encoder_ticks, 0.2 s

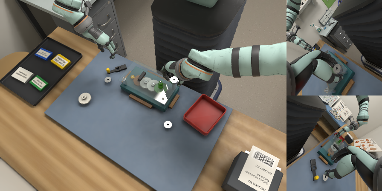R joints 61 71 -71 113 121 -55 -33, 392 -170 959, 0 0 -100, 0 100 0, 35, tips 13 16 105, 18 63 106, 3 63 106. L joints 73 58 -89 114 113 -45 -33, 357 90 921, 1 2 -100, 20 98 2, 31, tips 13 -17 105, 18 -61 106, 4 -61 105. Torso joints 312. Base. Camera 734 285 1558, -37 -34 -86, -55 83 -10
2744,2853,1240,3334,3430,1420,1676,35,13,16,105,18,63,106,3,63,106,2878,2707,1034,3340,3338,1539,1674,31,13,-17,105,18,-61,106,4,-61,105,312,0,0,2048

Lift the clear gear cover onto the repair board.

2743,2853,1241,3333,3431,1420,1673,35,13,15,105,18,63,106,3,63,106,2876,2629,1079,3226,3568,1290,1391,32,13,-17,105,18,-61,106,4,-61,105,312,0,0,2048
